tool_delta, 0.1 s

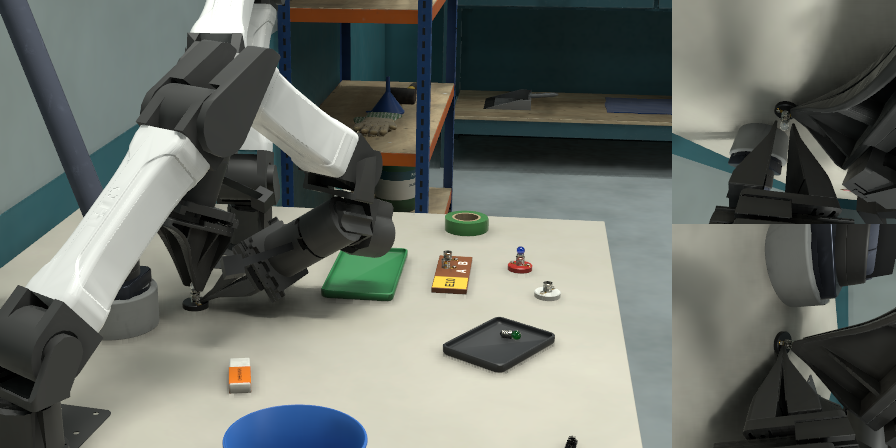R -156 502 1252, -76 55 35, -49 -83 25, 0. L -172 482 1257, -31 91 -27, 71 3 -70, 18. Camera 517, 0 31 95, 100 1 0

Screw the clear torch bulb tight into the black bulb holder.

R500500500500500500500 L502498500487501470506
